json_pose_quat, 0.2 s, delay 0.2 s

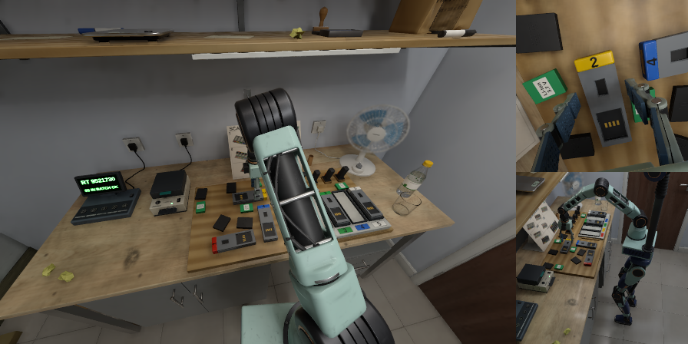R 569 112 80, -1 1 -100, -99 -14 0, 72. Base. Camera 4 130 703, 74 -4 -67, -5 -100 0
{"arm": {"position": [0.569, 0.112, 0.080], "rotation": [0.000, -0.756, 0.654, 0.004], "gripper": 0.072}, "base": [0.000, 0.000, 0.000]}

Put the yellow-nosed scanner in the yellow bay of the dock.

{"arm": {"position": [0.569, 0.111, 0.059], "rotation": [0.000, -0.756, 0.654, 0.001], "gripper": 0.046}}
